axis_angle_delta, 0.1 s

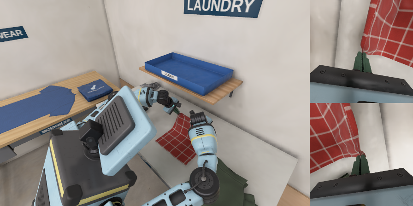R 727 -109 163, 56 11 -82, 83 -3 56, 2. L 720 129 159, 55 -8 -83, -83 -7 -55, 2. Base. Camera 124 -463 860, 46 66 -59, 80 -60 -6

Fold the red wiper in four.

right position: -2.1 -0.2 -0.3; rotation: 0.54 -0.42 -0.73 0.7; gripper: 0.4
left position: -2.4 -0.1 -0.3; rotation: 0.11 -0.99 0.00 0.7; gripper: 0.0
base: 0.0 0.0 0.0
